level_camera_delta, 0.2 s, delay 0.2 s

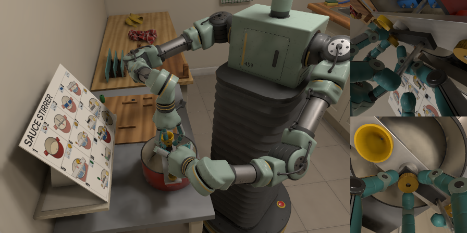R -46 637 663, 0 100 -1, 38 -1 -93, 30, tips 0 -24 146, 19 11 146, -20 11 147. L -43 622 589, -43 47 77, -1 85 -52, 10, tips 0 -1 146, 16 -10 108, -16 -10 108. Base. Camera 788, -2 62 79, 100 3 0

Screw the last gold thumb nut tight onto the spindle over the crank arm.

R500500500500465500503t500500500i502501500m498501500 L500500500500500500501t500500500i500500500m500500500 B500500500
